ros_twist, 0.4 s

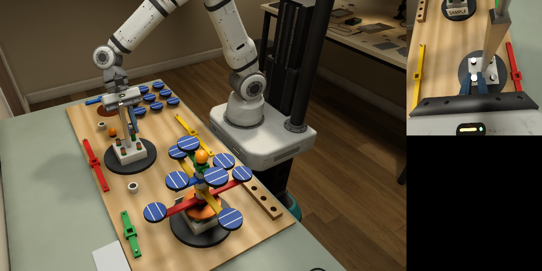R 524 46 935, 0 59 -81, 100 0 0, 13. Camera 708 792 1508, -39 -67 -63, -87 50 0

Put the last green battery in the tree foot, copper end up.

twist: {linear: {x: 0.000, y: 0.000, z: -0.042}, angular: {x: 0.00, y: 0.00, z: 0.00}}
gripper: {position: 0.000}
